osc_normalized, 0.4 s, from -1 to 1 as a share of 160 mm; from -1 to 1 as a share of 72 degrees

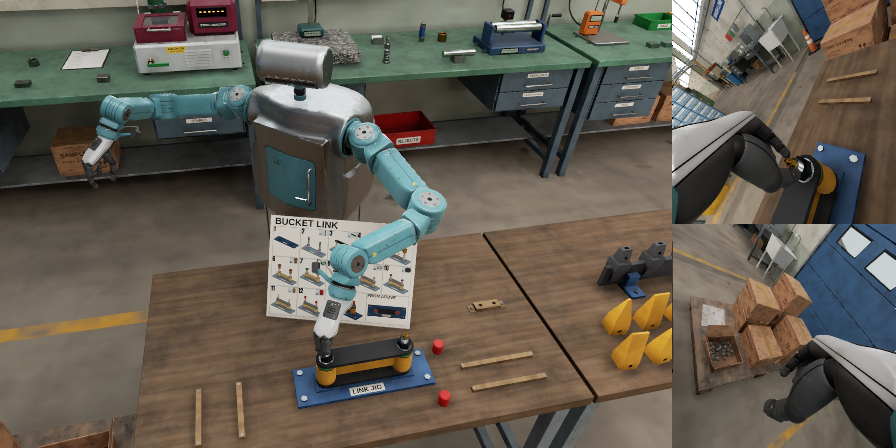R 521 -423 272, 0 0 -100, 99 -14 0, 26, tips 15 19 124, 15 75 125, 6 44 74. L 583 449 159, 0 0 -100, -98 -22 0, 9, tips 15 -30 124, 15 -64 125, 6 -44 74. Base. Camera 1197 863 1118, -66 -42 -62, -55 83 2

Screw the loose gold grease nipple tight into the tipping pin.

[0.000, 0.000, 0.000, 0.000, 0.000, 0.000, 0.46, 0.000, 0.000, 0.000, 0.000, 0.000, 0.000, 0.000, 0.000, 0.000, 0.001, 0.001, -0.001, -0.003, -0.003, 0.612, 0.82, 0.000, 0.000, 0.000, 0.000, 0.000, 0.000, 0.000, 0.000, 0.000, 0.000, 0.000, 0.000]
